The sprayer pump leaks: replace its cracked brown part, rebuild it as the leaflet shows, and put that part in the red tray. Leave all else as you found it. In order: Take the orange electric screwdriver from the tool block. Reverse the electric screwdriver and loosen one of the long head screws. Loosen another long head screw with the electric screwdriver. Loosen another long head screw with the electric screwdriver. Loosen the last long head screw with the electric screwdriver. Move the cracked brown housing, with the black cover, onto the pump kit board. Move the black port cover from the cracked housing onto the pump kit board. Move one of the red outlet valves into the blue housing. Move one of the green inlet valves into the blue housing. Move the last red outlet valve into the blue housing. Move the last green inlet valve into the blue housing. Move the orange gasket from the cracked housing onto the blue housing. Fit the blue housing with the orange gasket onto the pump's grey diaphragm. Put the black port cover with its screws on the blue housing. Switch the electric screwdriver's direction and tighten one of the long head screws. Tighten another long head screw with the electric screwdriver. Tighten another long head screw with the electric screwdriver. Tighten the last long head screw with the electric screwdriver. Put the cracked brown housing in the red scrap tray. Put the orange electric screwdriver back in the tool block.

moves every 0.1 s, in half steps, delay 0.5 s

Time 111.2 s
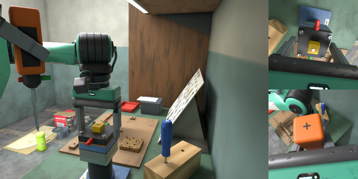C514 R460505332563561548560500420042e362491241 L478556354500600500404500528090e449511443

R510494522500504500500 L516450556461486509500
R523492541500510500500 L519452570452482509500e504534621
R537490563498516499500 L519452579448480509500e495540632
R544490582499522497500 L518452581448480509500
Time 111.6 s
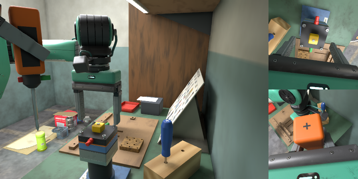C514 R460505332563561548560500420042e362491241 L478545355499600497404500527090e450507444

R546492591501524498500 L513450578447480506500
R543498594501524498500e608442571 L506446578446482502500
R535506597501524498500e606446581 L493448578447482500500
R530516597501524498500e604458589 L480456579447480500500
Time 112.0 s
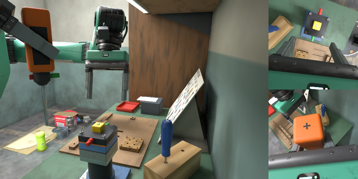C514 R464504338565561544556500417042e367488242 L482534367496594467401501515090e451511464

R527534589501524498500e599478591 L457478566445480499500
R525546575499522497500e587492588 L441500543445482495500
R519546550498518499500 L448518498451482493500
R512536527500512500500 L466526458457484493500
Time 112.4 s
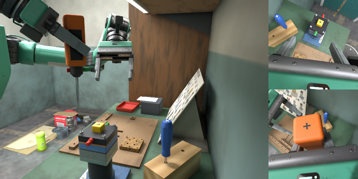C514 R474504357573561533541500409042e389476255 L485524384500574432400501500090e445522492

R506518507 L484522444473492496500
R500504496501502498500 L495514454
L498504475498500499500
R496496500500500500500 L497502492
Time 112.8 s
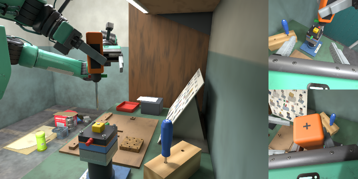C514 R480513376577560520525500403042e410470274 L476521397514542410401501485090e429539516

hold
R497496503
hold
hold
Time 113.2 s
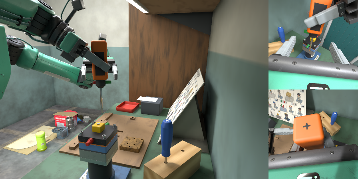C514 R482517378578560517521500402042e415471280 L474525387520526406402500479090e424551514

R497498497 L497498497
hold
R497496497
R496496498
